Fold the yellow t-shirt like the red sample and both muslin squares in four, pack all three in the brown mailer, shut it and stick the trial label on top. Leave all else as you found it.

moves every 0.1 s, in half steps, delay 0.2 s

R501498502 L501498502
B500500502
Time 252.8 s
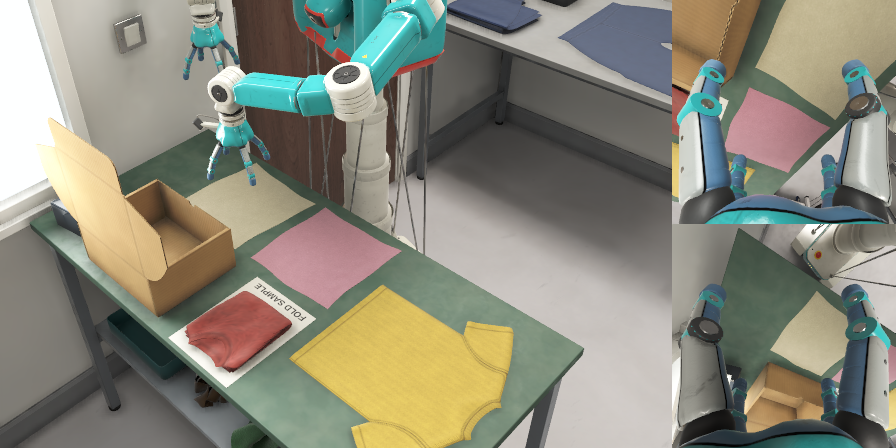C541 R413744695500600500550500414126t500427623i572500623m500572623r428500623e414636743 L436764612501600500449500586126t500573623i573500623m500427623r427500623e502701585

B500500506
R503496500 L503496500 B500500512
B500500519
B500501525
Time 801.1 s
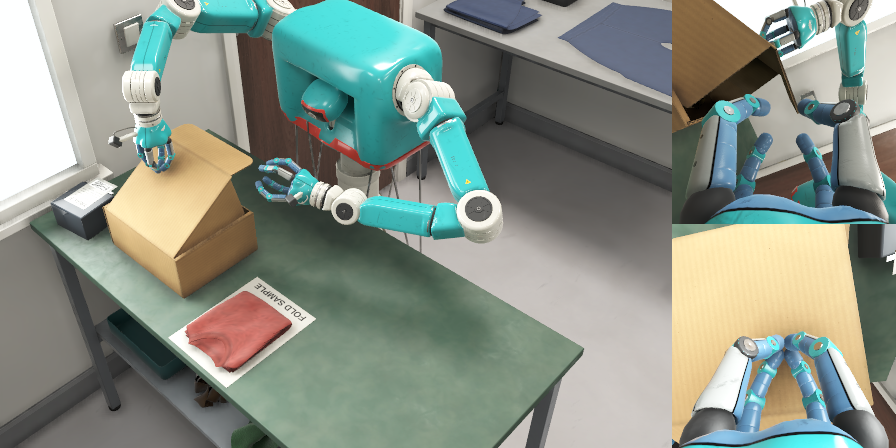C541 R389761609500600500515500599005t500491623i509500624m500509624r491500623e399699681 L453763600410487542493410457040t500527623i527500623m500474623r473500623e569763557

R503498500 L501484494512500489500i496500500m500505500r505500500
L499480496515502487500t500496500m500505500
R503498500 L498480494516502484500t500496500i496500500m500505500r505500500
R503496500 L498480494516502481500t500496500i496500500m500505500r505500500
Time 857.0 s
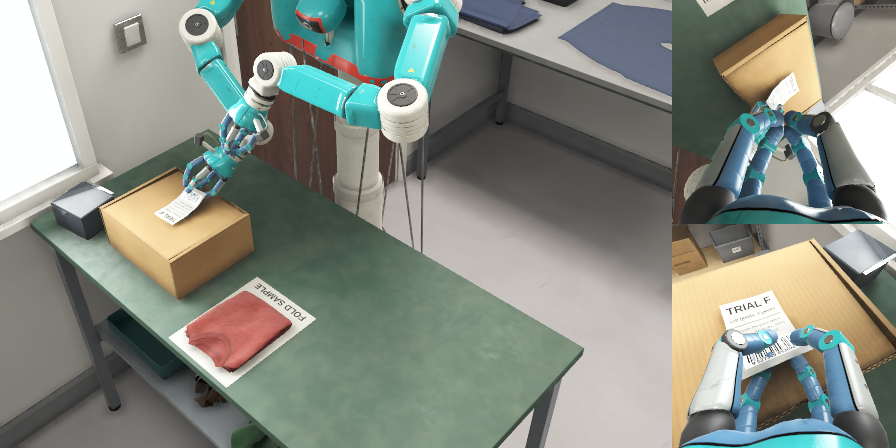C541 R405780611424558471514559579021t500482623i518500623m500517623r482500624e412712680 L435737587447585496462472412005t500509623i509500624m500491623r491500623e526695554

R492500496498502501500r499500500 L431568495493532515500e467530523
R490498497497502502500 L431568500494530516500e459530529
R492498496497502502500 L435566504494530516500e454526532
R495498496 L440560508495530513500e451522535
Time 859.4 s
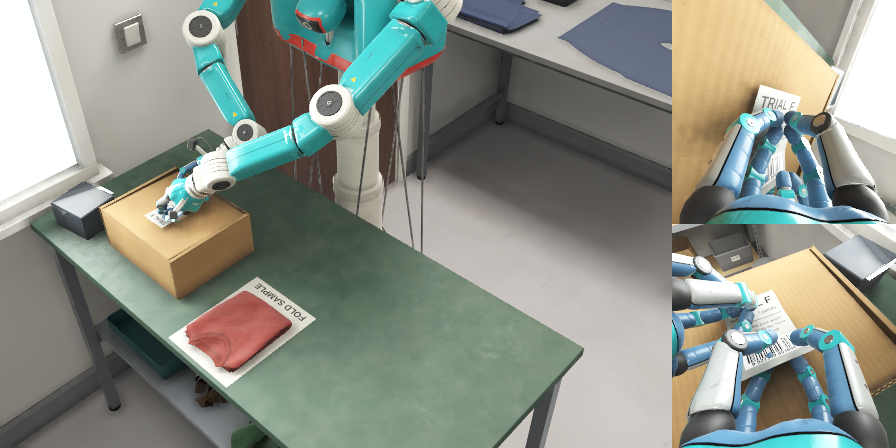C541 R401781609422556471516562577021t500482623i518500623m500517623r483500623e415712679 L392782592431568523432448448005t500509623i509500624m500491623r491500623e494714588

L503504500
L502504503
L500502503
Rr501500500 L501502502
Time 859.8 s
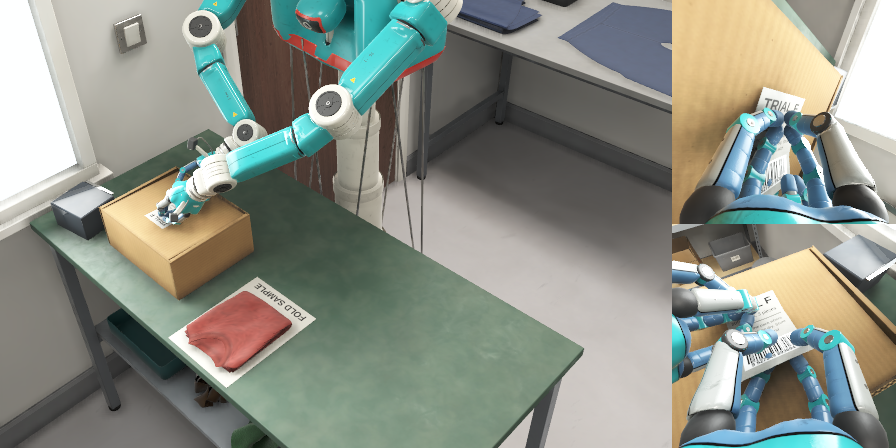C541 R401781609422556471516562577021t500482623i518500623m500517623r482500623e415712679 L392783592431568523432448448005t500509623i509500624m500491623r491500623e494715589

L501504502
L503506500i501500500
Rr502500500 L501496502
hold
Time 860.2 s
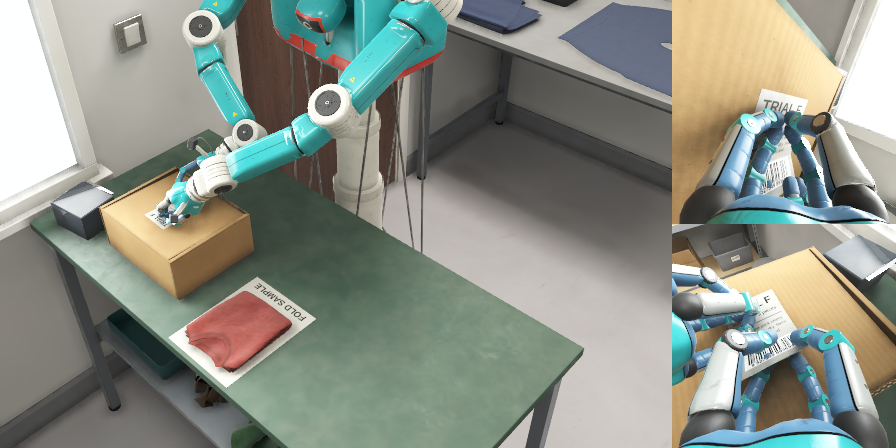C541 R401781609422555471516562577021t500482623i518500623m500517623r481500623e415712679 L392784592430568523432448448004t500509623i508500623m500492623r491500623e493716591

Rr502500500
L503498500
hold
Rr501500499
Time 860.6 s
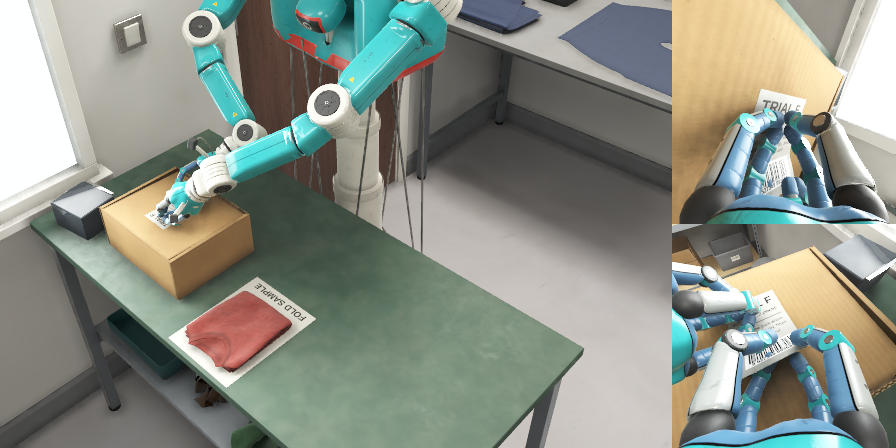C541 R401781609422556471516562577021t500482623i518500623m500517623r482500624e415713679 L392784592431568523432448448004t500509623i508500623m500491623r491500623e493715590

hold
hold
L504500502
R502496503 L504502502
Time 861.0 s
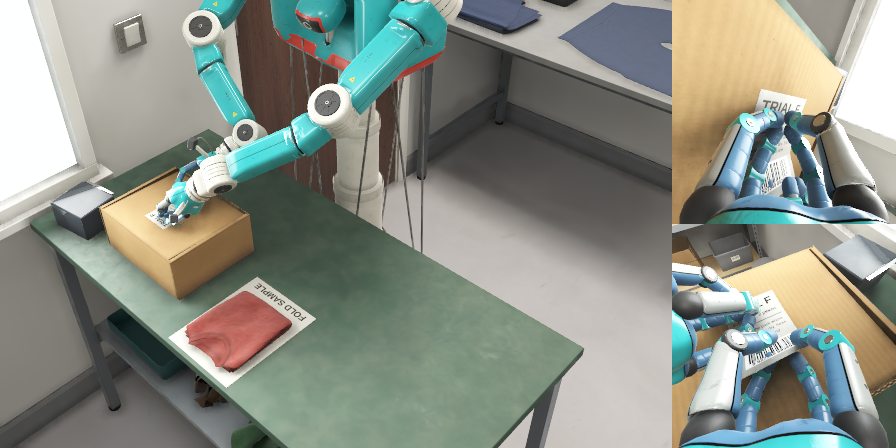C541 R401781609422556471516562577021t500482623i518500623m500517623r482500623e415712679 L392784592431568523432448448004t500509623i508500623m500491623r491500623e493715590

hold
R505498504
R506498505r502500499 Li502500501
R509498506 Lm500499501
R510496508
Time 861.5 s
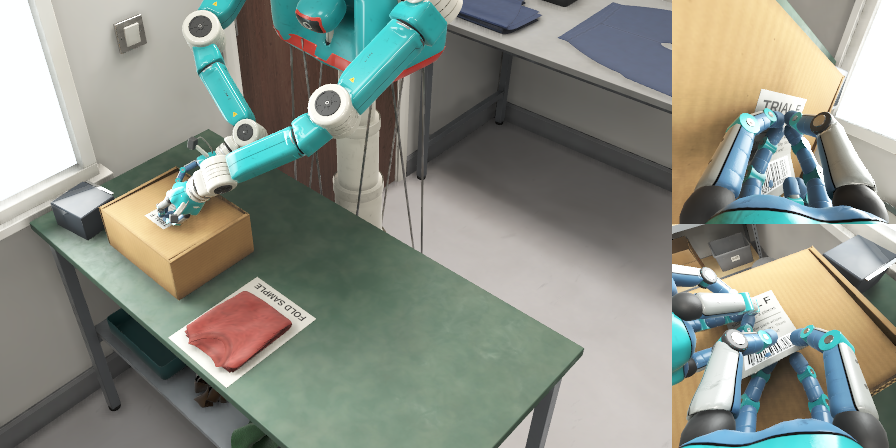C541 R401781609422555471516562577021t500482623i518500623m500517623r481500624e414713679 L392784592431568523432448448004t500509623i508500623m500492623r491500623e493715590

R514496510r503500498
R514498510r504500498
R512498511
R514496512r505500498
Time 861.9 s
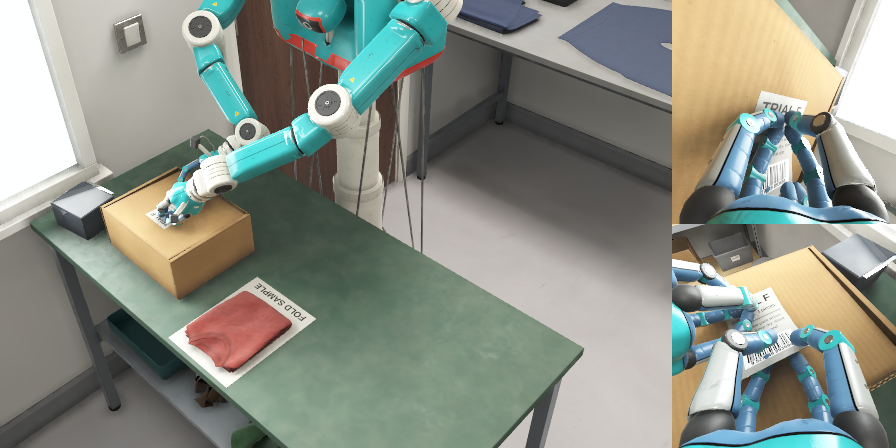C541 R403781610422555471516562577021t500482623i518500623m500517623r480500624e414713679 L392784592431568523432448448004t500509623i508500623m500492623r491500623e493715590

R514496512r505500498
R514496512 Lm500498500
R514496512r505500497 L502502499i503500501
R515494514 Li503500502
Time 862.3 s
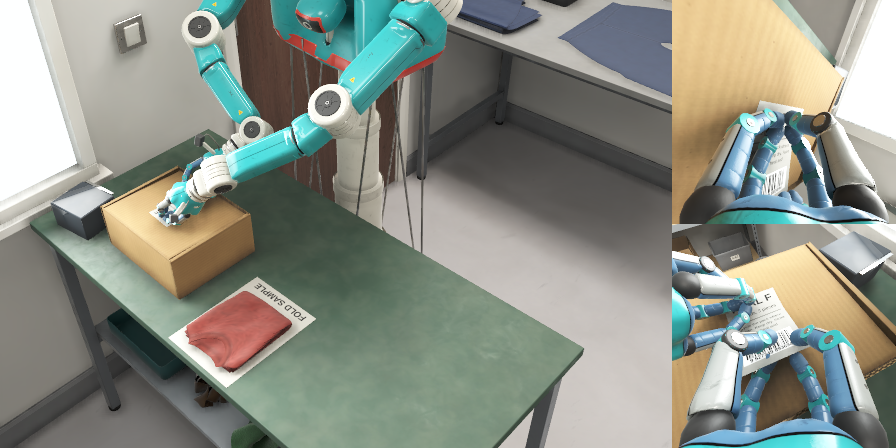C541 R405781612422555471515562577021t500482623i518500623m500517623r481500624e414713680 L392784593431568523432448448004t500509623i508500623m500492623r491500623e494716590

R515494514r502500499 Li504500502m500498501
R510494510r498500501
R506496505r497500502
Li505500502
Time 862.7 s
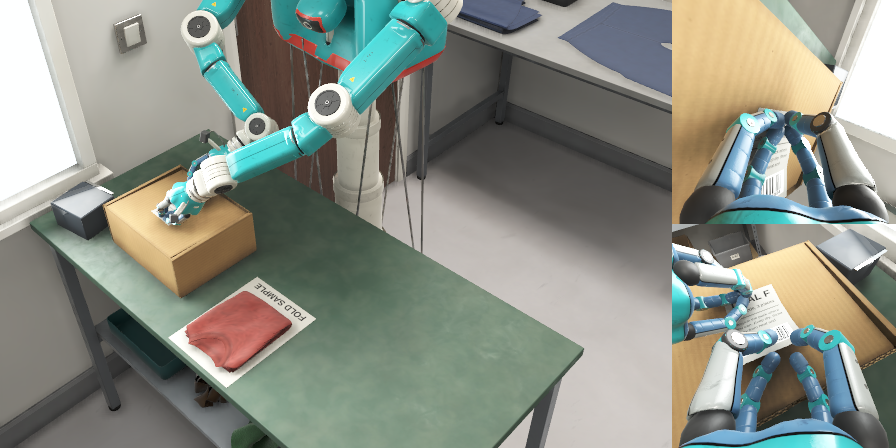C541 R408781615422555471516562577021t500482623i518500623m500517623r485500621e413714681 L392784592431568523432448448004t500509623i507500622m500492622r491500623e493716591

Lm500497502
hold
Li505500503
Li505500503
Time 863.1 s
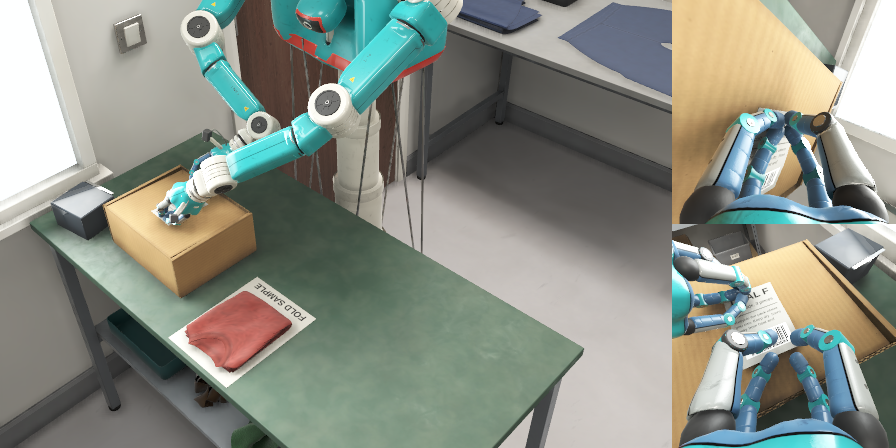C541 R409780616422555471516562577021t500482623i518500623m500517623r483500623e413714681 L392784592431568523432448448004t500509623i508500622m500492623r491500623e493716591

R499498498
Li506500503
hold
hold
R494498509502498499500
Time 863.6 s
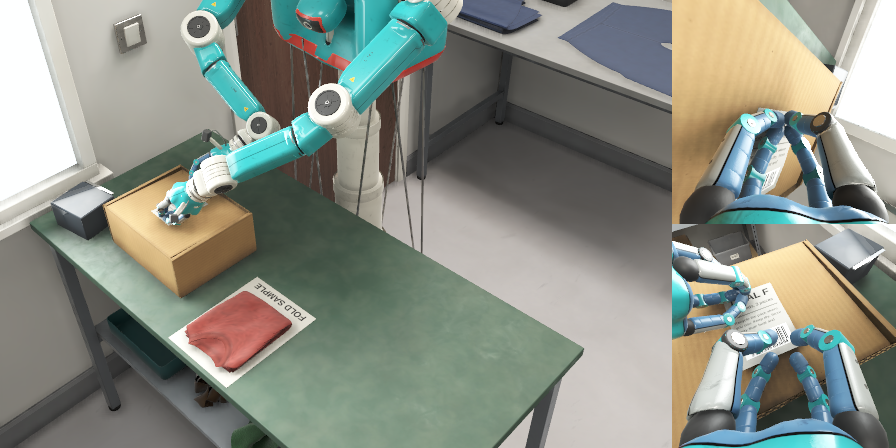C541 R409780615422555471516562577021t500482623i518500623m500517623r483500623e413714681 L392784592431568523432448448004t500509623i508500623m500492623r491500623e493716591

R487496519502494496500 Li507500503
R480496527504494495500 Lm500496502
R479496529504492495500
R479498529505490494500
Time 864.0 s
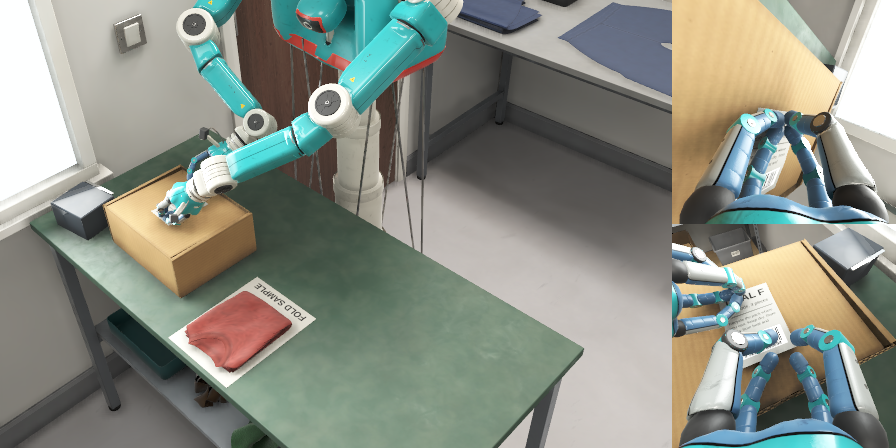C541 R407780618424557470515561578021t500482623i518500623m500517623r483500623e410713683 L392784592430568523432448448004t500509623i508500623m500492623r491500623e493716591

R475498530505490494500
R472498530505492494500 Li508500503
R470500526505492494500
R467502526505490494500
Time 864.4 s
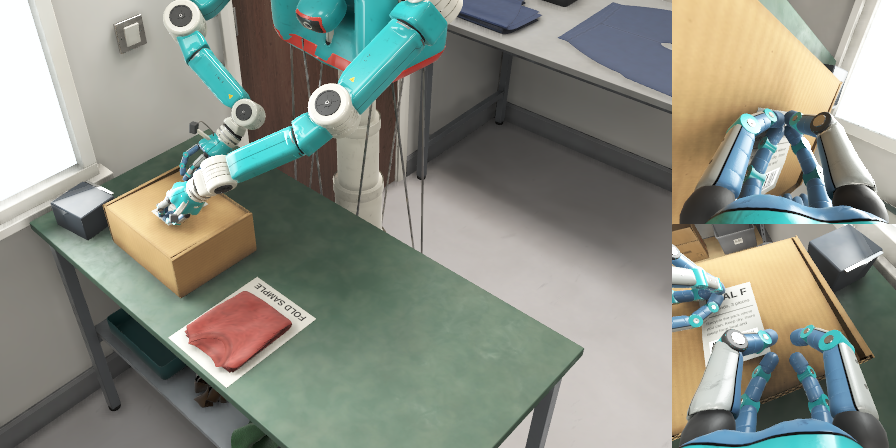C541 R402780625428562467512557581021t500482623i518500623m500517623r483500623e402710689 L392784592430568523432448448004t500509623i508500623m500492623r491500623e493716591

R467502523505490494500
R475504517505492494500 Li508500503
R485506510504494495500
R492506506
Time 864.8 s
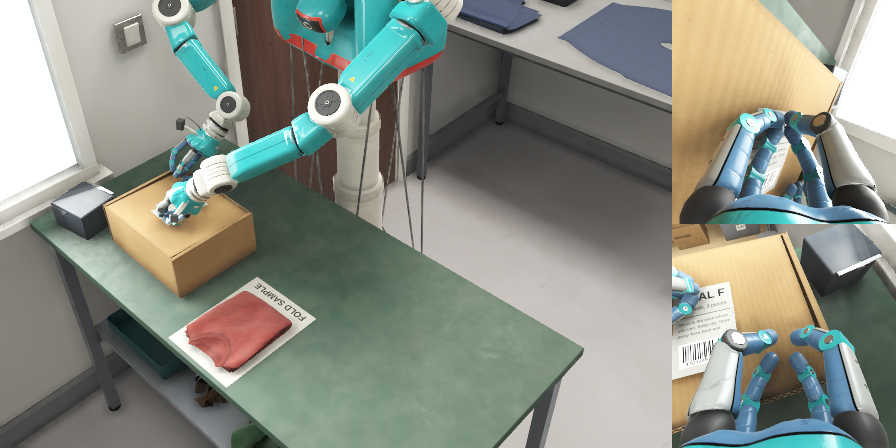C541 R395781630434566465508553584021t500482623i518500623m500517623r483500623e394705696 L392784592430568523432448448004t500509623i508500623m500492623r491500623e493715591

R495506503
R497508502 Li509500503
R498508501502498499500
R501506502 Lm500496502
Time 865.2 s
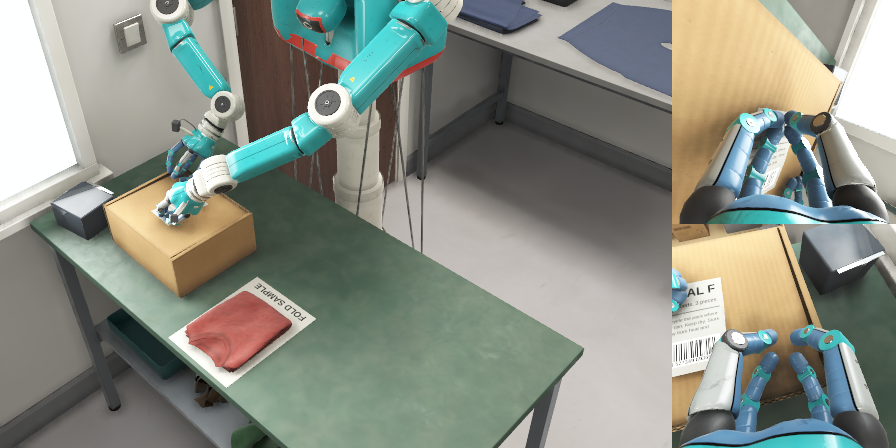C541 R393783631436568464508552585021t500482623i518500623m500517623r483500623e393705698 L392784592430568523432448448004t500509623i508500623m500492623r491500623e493715591

R501504502
Rm500501501
R500504503r498500501 Li508500504
Rr497500501
hold
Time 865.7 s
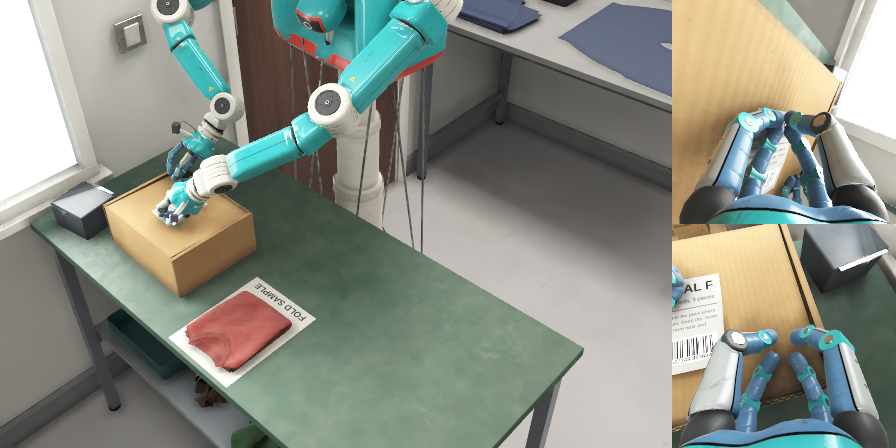C541 R393784631436568464507552585020t500482623i518500623m500516622r484500622e393705698 L392784592430568523432448448004t500509623i509500623m500491623r491500623e493715591

Rm500503501
Rm500503502r496500502 Lm500496501
Rm500504502r495500502
L506502491
Rm500505502 L510502483
Rr494500502 L513502481
L513502484
Rm500506502r493500502 L510502490m500498501
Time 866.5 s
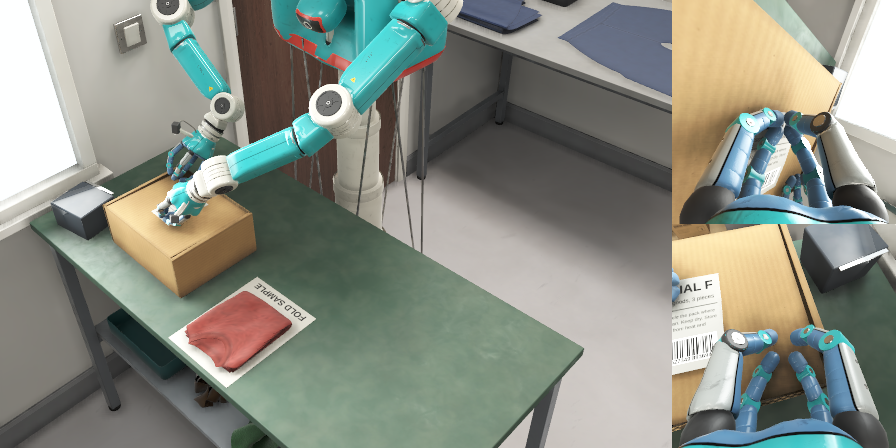C541 R393784631436568464507552585020t500482623i518500623m500516623r484500622e393705698 L393784591430568523432448448006t500509623i509500623m500490623r491500623e494716590

L509502496
Rm500507502r493500503 L512502504
Rr492500503 L516502508m500499501
L518504512
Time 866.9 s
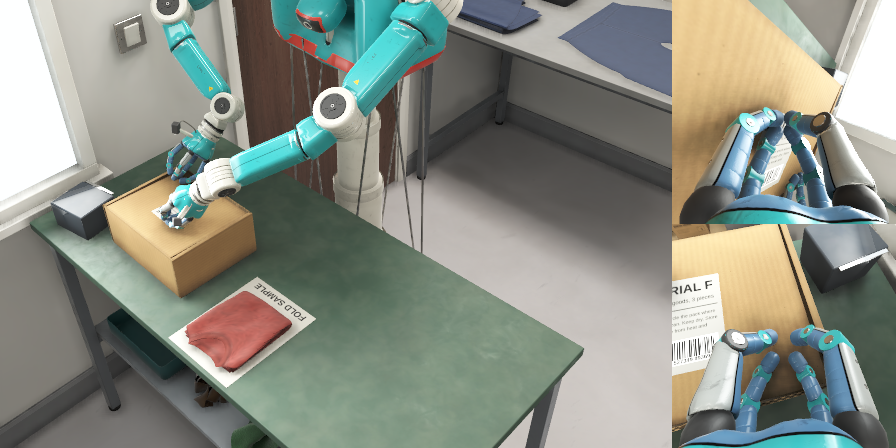C541 R393784631436568464507552585020t500482623i518500623m500516623r484500622e393705698 L395784589430568523432448448006t500509623i509500624m500490624r491500623e496716587

L520504518i506500502
Rm500508503r491500504 L522504521m500501500
L522504521
L515504514i505500502
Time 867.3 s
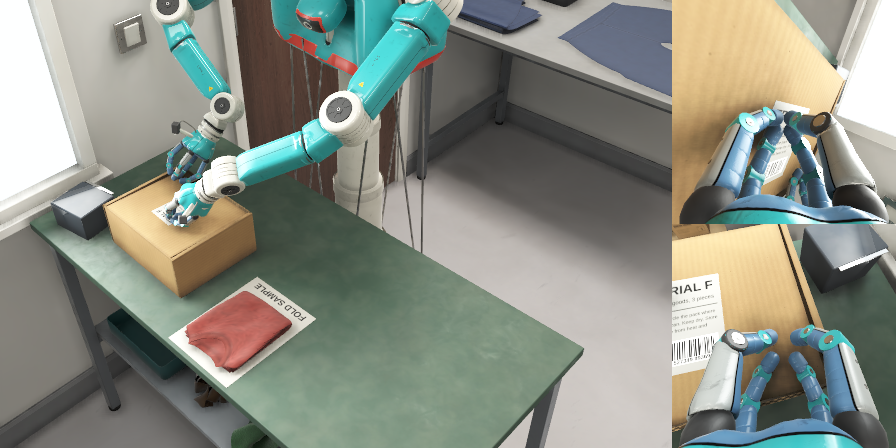C541 R393784631436568464507552585020t500482623i518500623m500516622r484500622e393705698 L398784591430568523432448448006t500509623i510500624m500489624r491500623e500716583

Rm500508503r490500503 Lm500501499
R500504500m500508503 Li504500502
hold
Rm500509503r489500503 L505502507
L512502514i504500502
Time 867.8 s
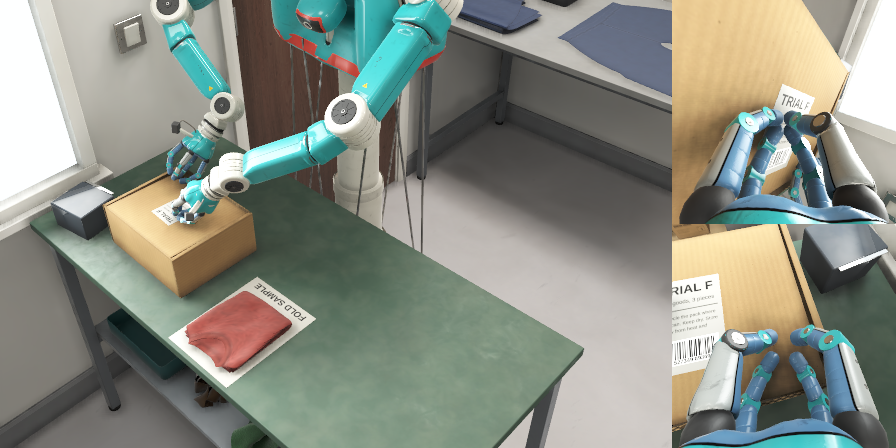C541 R393784631436568464507552585021t500482623i518500623m500517623r484500623e393705698 L401784593430568523432448448005t500509623i510500624m500491623r491500623e502716580

L521504522500502500500
L524504524
L524502524i504500502
Rr489500503 L523502523502500499500
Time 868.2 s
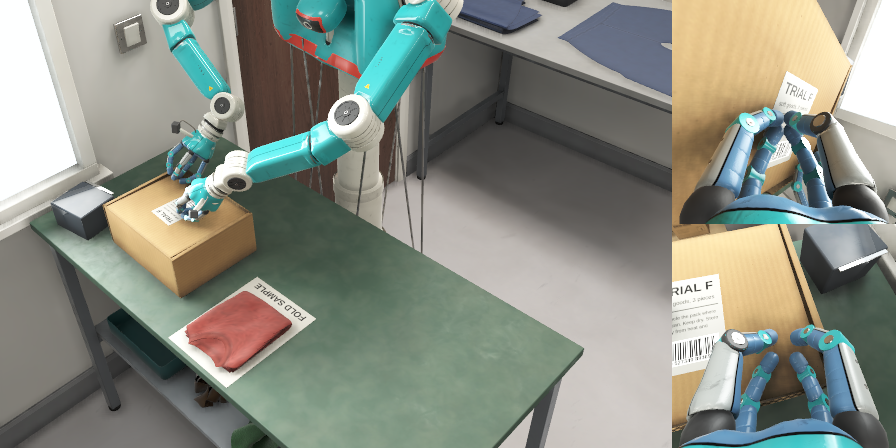C541 R393784631436568464507552585021t500482623i518500623m500517623r483500623e393705698 L403784596430568523432448449005t500509623i509500624m500491623r491500623e504716578

L522504521i503500501
L521504519
L520504518
Rm500509502 L517502517
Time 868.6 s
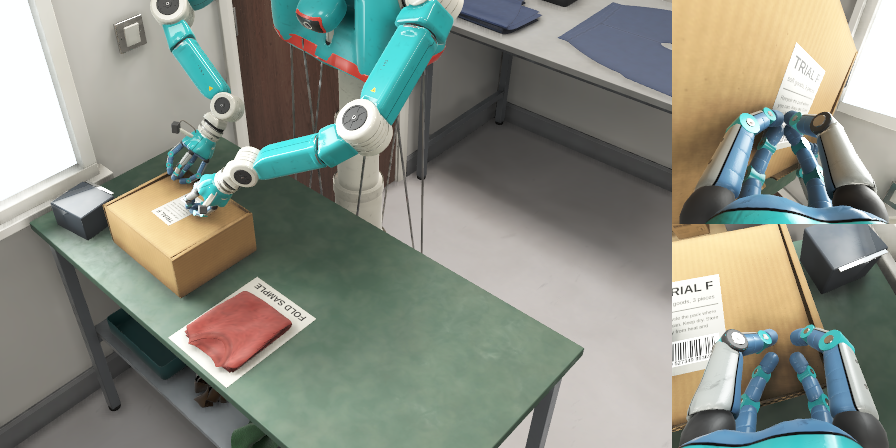C541 R393784631436568464507552585022t500482623i518500623m500517623r483500623e393705698 L408785600431568523432448449005t500509623i509500623m500491623r491500623e508717576

L516502516
L513502515
L510504515
L501504519
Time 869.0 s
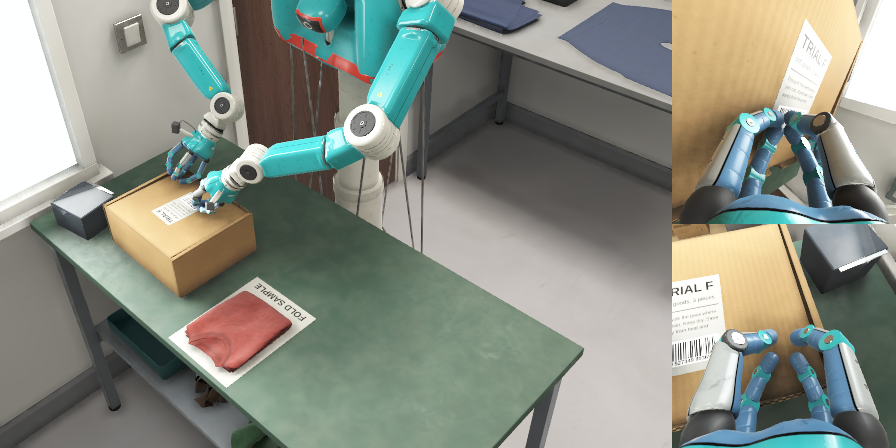C541 R393784631436568464507552585022t500482623i518500623m500518623r483500623e393705698 L411785603431568524432448449005t500509623i509500623m500491623r491500623e512720576

Rm500508503 L491502526
L481502525
Rr489500504 L475502517
L476502505
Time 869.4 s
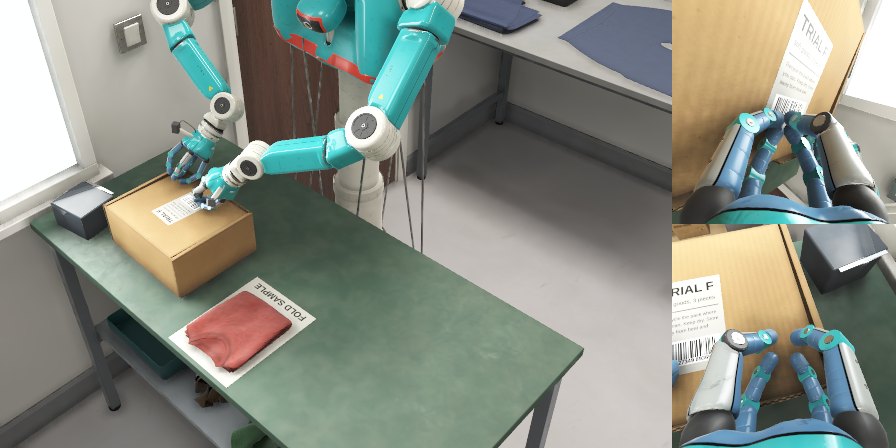C541 R393784631436568464507552585022t500482623i518500623m500518623r482500623e393705698 L411785607431568524432448449005t500509623i509500623m500491623r491500623e513722577

L480502497500498500500
L480502489
Rm500507503 L480502485500498500500
L479502481499496498500
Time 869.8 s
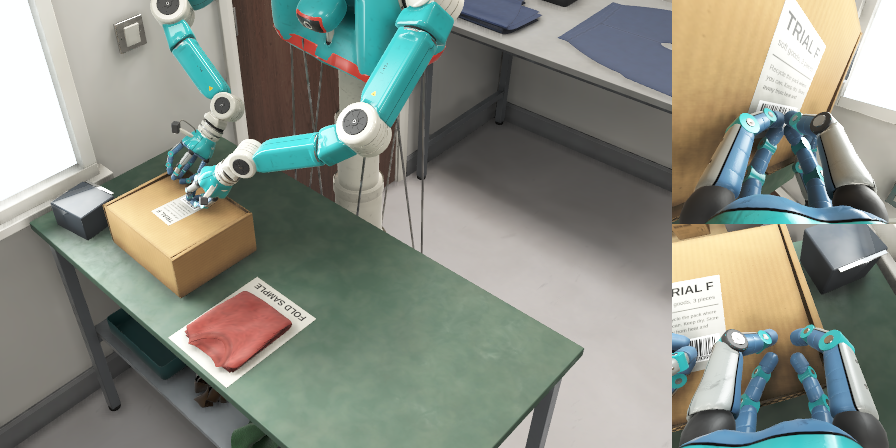C541 R393784631436568464507552585023t500482623i518500623m500519623r482500623e393705698 L406785608430568523432448448004t500509623i508500623m500491623r491500623e508721580

L477502477m500500501
L476504476500496497500
L476504476i505500503
Rm500506502r490500503 L476504476499496498500i506500503
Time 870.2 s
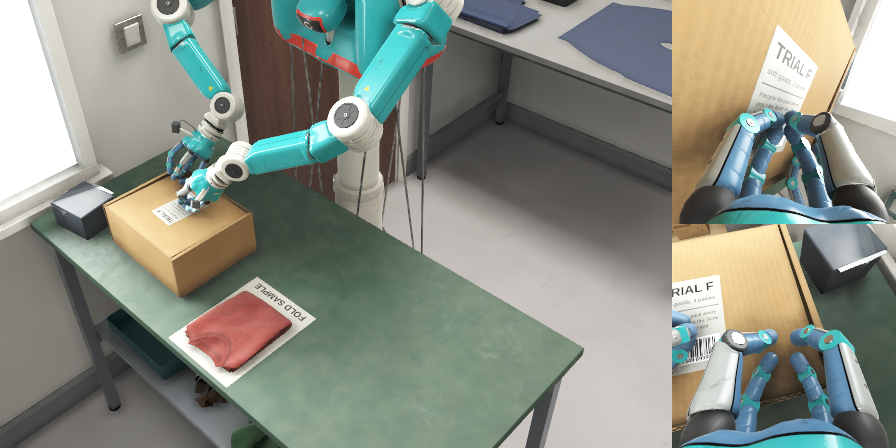C541 R393784631436568464507552585023t500482623i518500623m500518624r482500624e393705698 L401785604430568522433449447004t500509623i508500623m500492623r491500623e504719582

L477504475
L477504475499496498500
L479504478499496498500
L480504482499496498500i507500503m500499501
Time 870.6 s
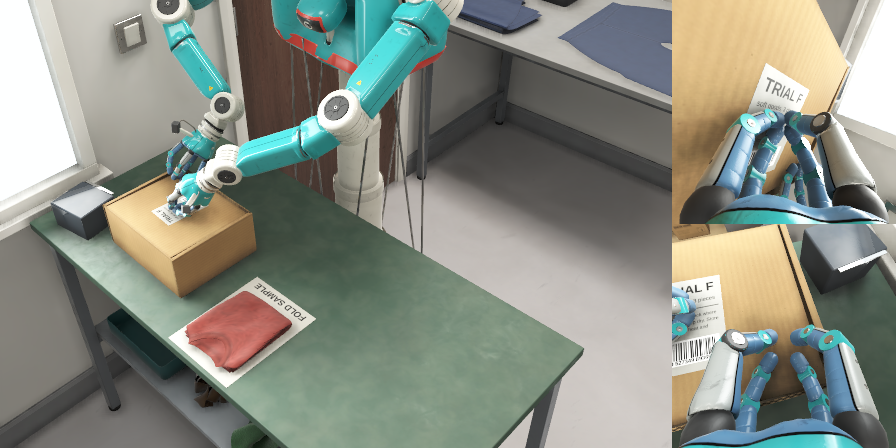C541 R393784631436568464507552585023t500482623i518500623m500518624r482500624e393705698 L396784599430569520434449445004t500509623i508500623m500492623r491500623e499716585

Rr490500502 L480504485m500498501
L478504493499498498500
Rm500505501 L477504502
L478504513i508500503
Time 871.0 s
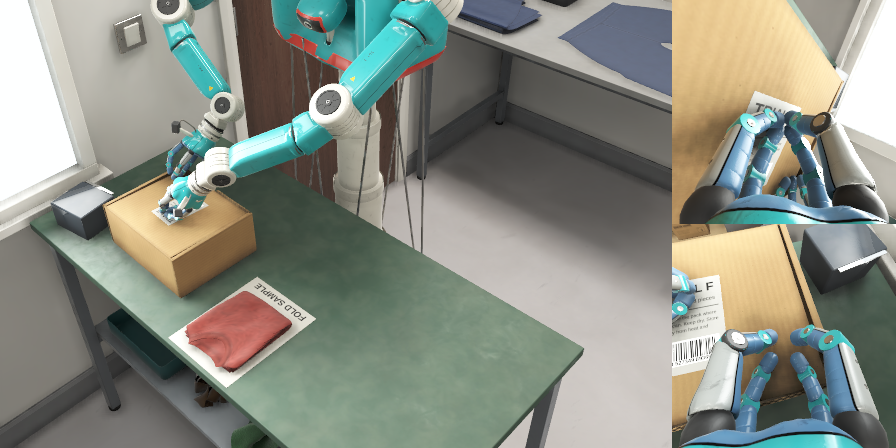C541 R393784631436568464507552585023t500482623i518500623m500518624r482500623e393705698 L392784596430569519435449444004t500509623i508500623m500492623r491500623e494715589

L482504523
Rr491500503 L490502524m500498500
L499502523m500498500
L507502520500502500500
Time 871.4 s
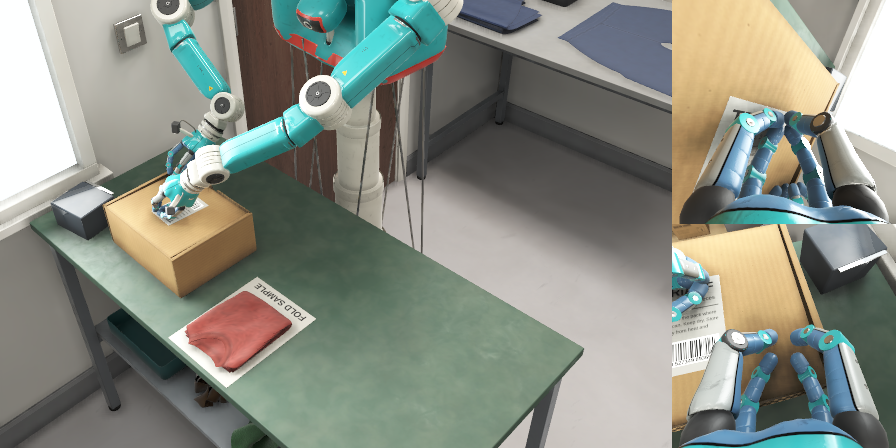C541 R393784631436568464507552585023t500482623i518500623m500518623r482500623e393705698 L387784598430570518435449444004t500509623i509500623m500492623r491500623e489714597

L512502516501504502500
Rm500504502 L516502516m500501500
Rr492500503 L516502516502502499500
L517502517502504499500
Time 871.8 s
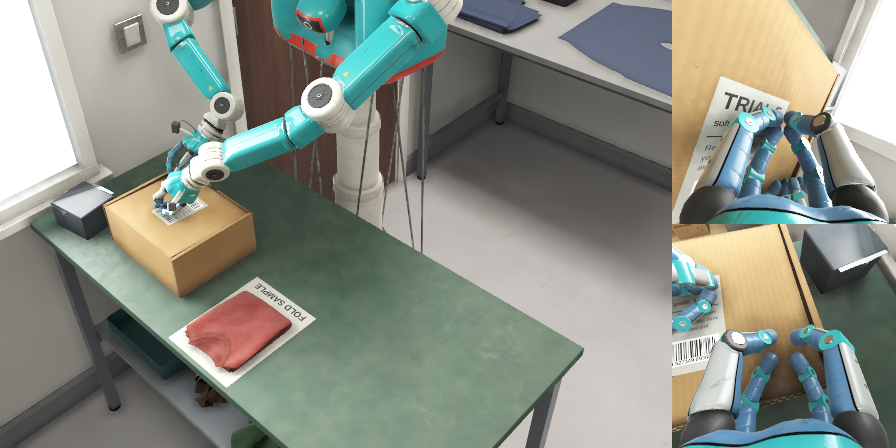C541 R393784631436568464507552585023t500482623i518500623m500519623r482500623e393705698 L389784602430569519435449445006t500509623i509500623m500490623r491500623e490715595

L519504516
L520504518500502500500i505500503
Rr492500503 L521502519500502500500
L522502521503504500500
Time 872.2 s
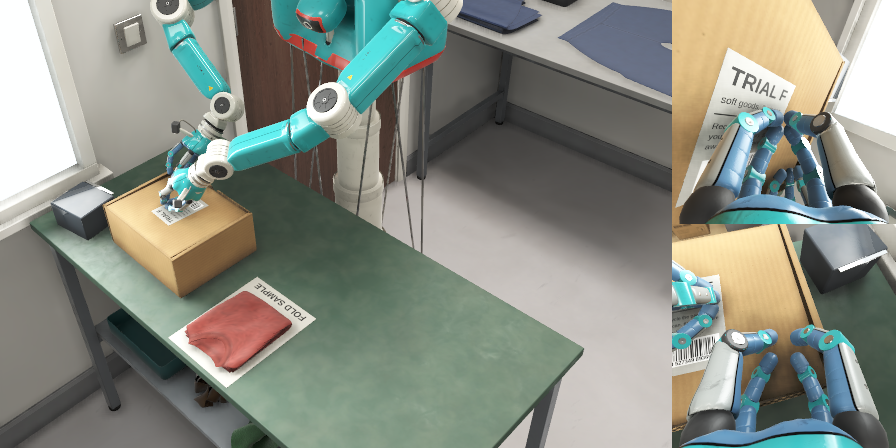C541 R393784631436568464507552585023t500482623i518500623m500518623r482500623e393705698 L392784605430569520434449446005t500509623i510500623m500491623r491500623e493715590

Rm500503501 L523504518
L524504520500502500500i504500502
Rr493500503 L525504522500504500500i504500502
L525502522i504500501
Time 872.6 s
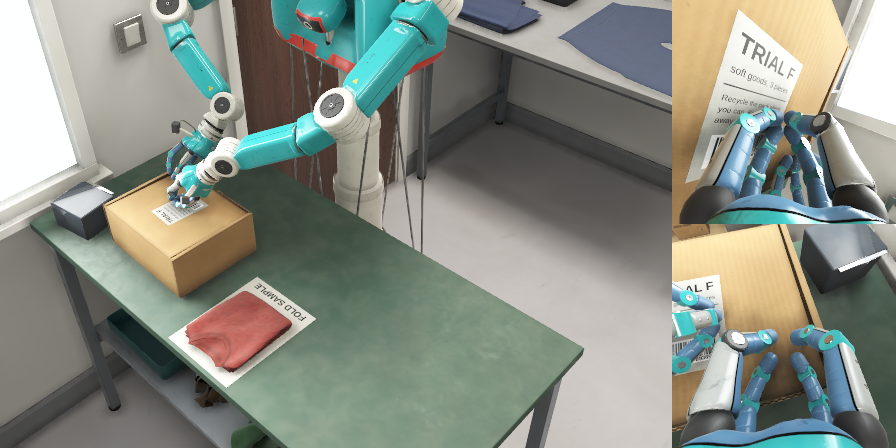C541 R393784631436568464507552585023t500482623i518500623m500518623r482500623e393705698 L396784609430568522433449447005t500509623i509500624m500491623r491500623e497716586

L527502520
L527504520500502500500
L525502519
L516502513i504500501
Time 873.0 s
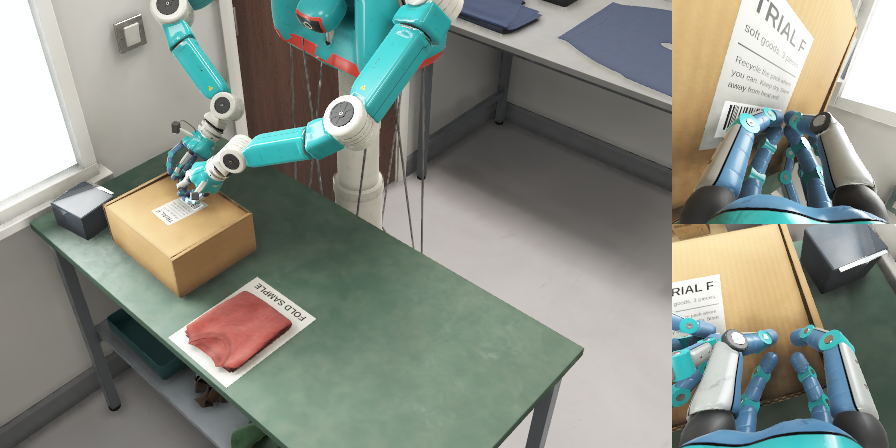C541 R393784631436568464507552585022t500482623i518500623m500518623r482500623e393705698 L402785613431568523432448448005t500509623i509500624m500491623r491500623e502719584

Rm500502501
hold
L501500502
R500504503t500496500i504500501m500507501r488500503 Lt500504500i508500502m500496500r496500501
R501494504500500500500t500487500i513500501m500517501r478500502 L503490500502498499500t500512500i518500501m500488500r487500501
R503480505t500484500i516500500m500523500r471500500 L506476498502494496500t500520500i529500499m500480500r479500500
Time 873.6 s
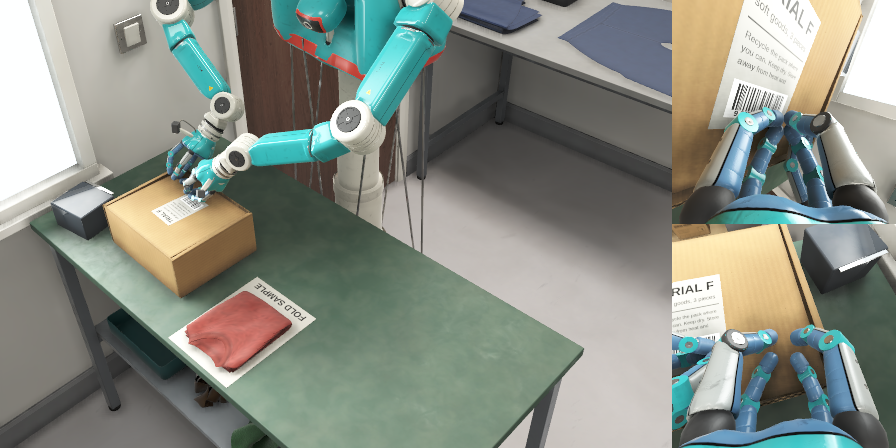C541 R393784631436568464507552585022t500482623i518500623m500518623r482500623e393705698 L404785615431568523432448448005t500509623i510500623m500491623r491500623e505722583

R508472504498498501500m500523499r471500499 L510468493502492496500t500525500i538500497m500474500r474500500
R512470506m500514498r479500497 L511464492502492499500t500527500i528500499m500471500r471500500
R511472509498498501500m500502499r501500499 L515462494502492499500t500528500i523500500m500470500r470500500
R512474511m500494500r510500500 L519458492502490496500t500521500i514500501m500477500r477500500
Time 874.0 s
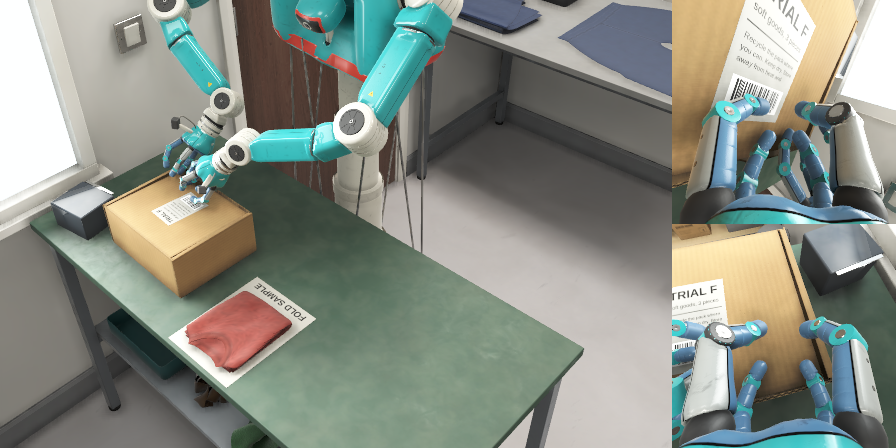C541 R394780631436568463506552585055t500468623i531500623m500537624r460500624e391703699 L405781614431569522433450445039t500527624i533500623m500475623r475500623e507722582

R515482511498496501500r513500500 L520456491504488495500t500512499r486500499
R521490512m500494500 L525456487503484493500t500505499m500493499e519494479
R530498515500494503500m500497500 L533452484504480492500
R539504517498492504500r502500500 L541446481506476491500
